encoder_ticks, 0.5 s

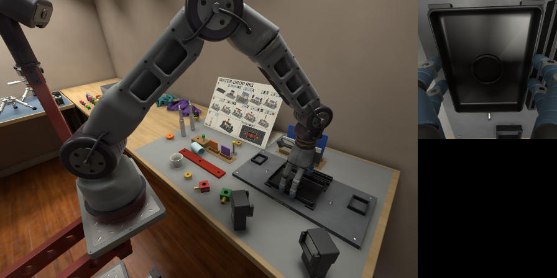R joints 28 43 96 0 41 -36, 824 -283 804, 0 0 -100, 99 13 0, 117, tips 18 -67 147, 18 66 147, -18 66 147, -18 -67 147. Torso joints 353. Base. Camera 306 -517 1291, 48 71 -52, 81 -59 -6
2371,2539,3144,2046,2509,1639,117,18,-67,147,18,66,147,-18,66,147,-18,-67,147,353,0,0,2048

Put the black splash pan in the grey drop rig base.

2371,2535,3146,2046,2511,1639,126,18,-73,147,18,74,147,-18,74,147,-18,-73,147,353,0,0,2048
